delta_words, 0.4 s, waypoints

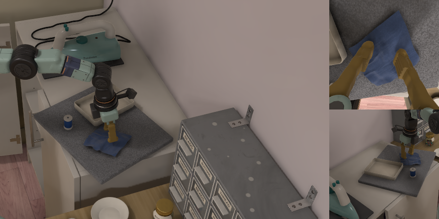R -35 1179 1148, 14 99 5, 31 1 -95, 34. Camera 1233, 7 68 73, 99 -11 0

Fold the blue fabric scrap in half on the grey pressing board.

R left 10 up 18 near 3 tipaway 1 cw 16 tipleft 3
